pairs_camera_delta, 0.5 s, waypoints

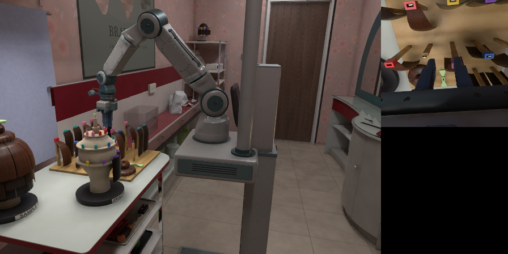R -394 -9 1338, -6 96 27, 25 -25 94, 29. Base. Camera 1355, 2 -96 -27

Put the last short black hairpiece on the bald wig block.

position x=-55 y=+8 z=+102 rotation rx=+0.0 ry=+0.3 rz=+0.2 | base forward=+0 left=+0 turn_left=+0.0
